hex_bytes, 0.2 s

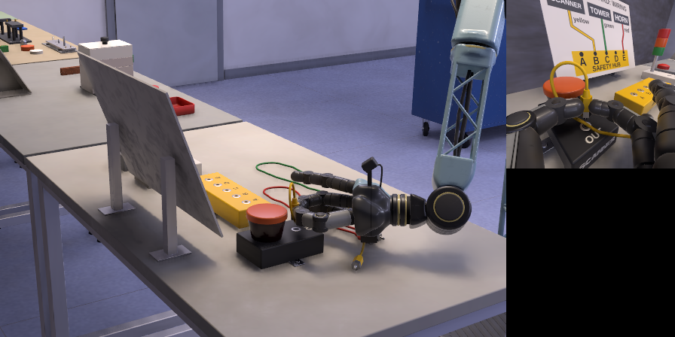R 82 567 1418, -99 5 15, 15 0 99, 5, tips 0 -21 159, 30 94 177, 0 7 163, -30 94 176. Camera 647, 0 33 95, 100 0 0

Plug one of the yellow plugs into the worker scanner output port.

7AA80B7FD800800800FFF800800800800800800800800800800800800
